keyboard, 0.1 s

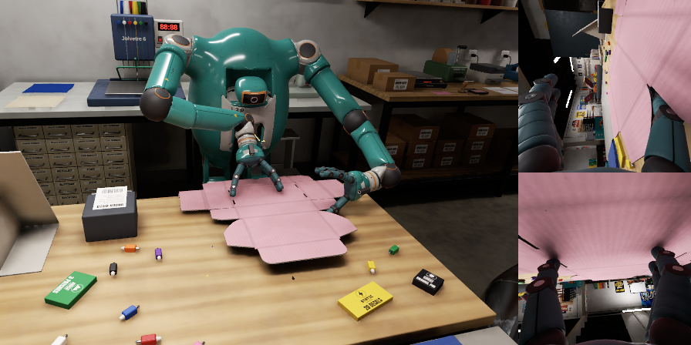R 21 537 1020, 23 67 -70, 97 -6 25, 126, tips 0 -75 146, 12 74 147, -12 74 147. L 196 481 892, -90 10 -43, 10 99 4, 126, tips 0 74 145, 12 -74 147, -12 -74 147. Base. Camera 564, 2 43 90, 100 -5 0

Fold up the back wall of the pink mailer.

R> f4
